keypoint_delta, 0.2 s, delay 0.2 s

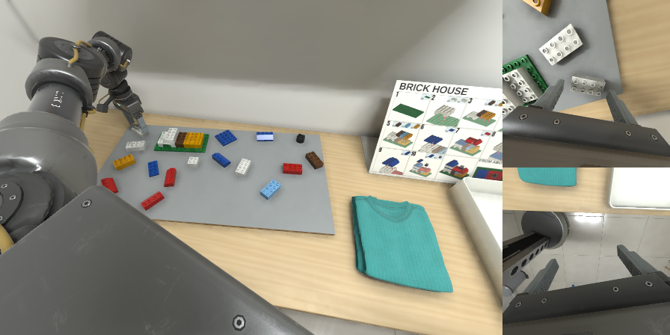R 486 322 -70, 0 100 0, 100 0 10, 110. L -438 552 656, 0 100 0, -80 0 60, 79. Base. Head 32 51. Camera 606, 0 78 63, 100 0 0

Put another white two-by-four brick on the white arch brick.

R500500500 L499520502499500499500500501 B500500500
